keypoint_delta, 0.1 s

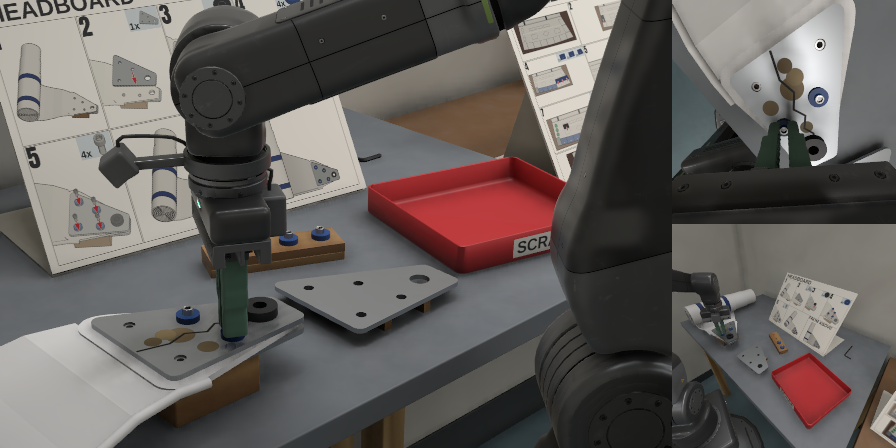R -85 457 841, 0 100 -1, -26 1 96, 8. Base. Camera 530, 0 40 92, 100 -1 0

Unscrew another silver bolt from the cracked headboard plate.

R499500500501500508501500491 B500500500
